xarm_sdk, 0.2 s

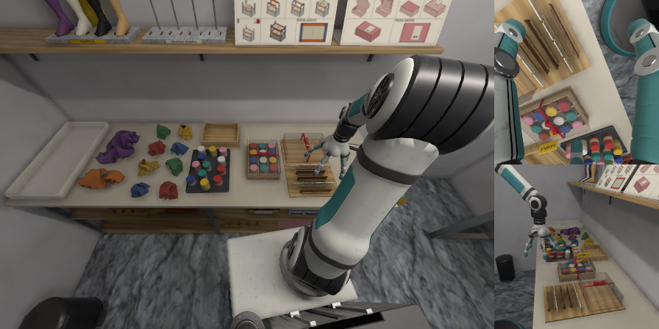R 434 -249 332, 0 0 -100, 0 100 0, 158, tips 0 -90 147, 85 -28 147, 53 73 147, -53 73 147, -85 -28 147. Base. Camera 14 174 970, 58 -9 -81, -16 -99 0
arm.set_servo_cartesian([433.5, -249.0, 331.7, -180.0, -0.1, -180.0])
arm.set_gripper_position(850)
arm.move_thumb(0.0, -89.8, 146.7)
arm.move_index(85.5, -27.9, 146.7)
arm.move_middle(52.8, 72.8, 146.7)
arm.move_ring(-52.8, 72.8, 146.7)
arm.move_little(-85.5, -27.9, 146.7)
base.move(0.0, 0.0, 0.0)

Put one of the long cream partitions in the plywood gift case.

arm.set_servo_cartesian([433.5, -249.3, 307.9, -180.0, -0.1, -180.0])
